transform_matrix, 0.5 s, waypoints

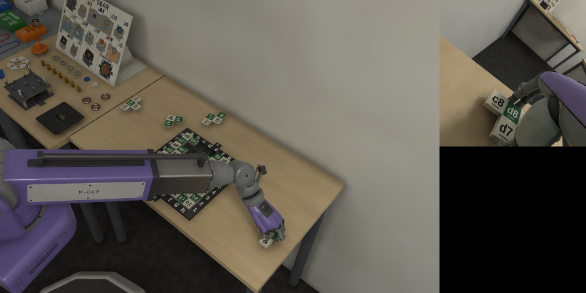R 456 -522 831, 0 -2 -100, -21 -98 2, 55, tips 15 11 122, 23 81 123, 6 81 123, -8 30 72, -17 30 63. Base. Camera -172 -684 1907, 59 32 -74, 50 -87 2
matrix: 0.978 -0.210 0.001 0.456 -0.210 -0.978 -0.019 -0.522 0.005 0.018 -1.000 0.831; gripper: 0.055; thumb: 0.015 0.011 0.122; index: 0.023 0.081 0.123; middle: 0.006 0.081 0.123; ring: -0.008 0.030 0.072; little: -0.017 0.030 0.063
base: 0.000 0.000 0.000

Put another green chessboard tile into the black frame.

matrix: 0.998 0.068 0.004 0.489 0.068 -0.998 -0.017 -0.461 0.003 0.018 -1.000 0.852; gripper: 0.040; thumb: 0.016 0.024 0.121; index: 0.023 0.073 0.123; middle: 0.006 0.073 0.122; ring: -0.008 0.028 0.066; little: -0.016 0.030 0.059
